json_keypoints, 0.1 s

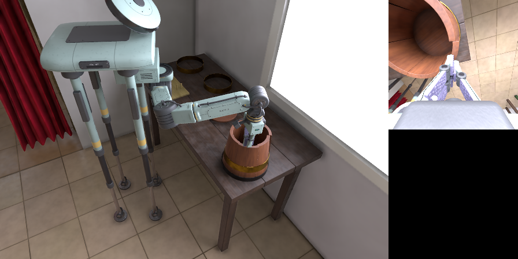R 604 -399 242, 0 0 -100, 14 -99 0, 0. Base. Camera 293 -1200 1103, 7 72 -69, 100 -8 1
{"arm": {"points": [603.5, -399.0, 362.1, 602.4, -388.7, 242.1, 605.3, -408.5, 242.1]}, "base": [0.0, 0.0, 0.000]}

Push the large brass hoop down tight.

{"arm": {"points": [603.4, -398.4, 356.2, 602.3, -388.1, 236.2, 605.2, -407.9, 236.1]}}
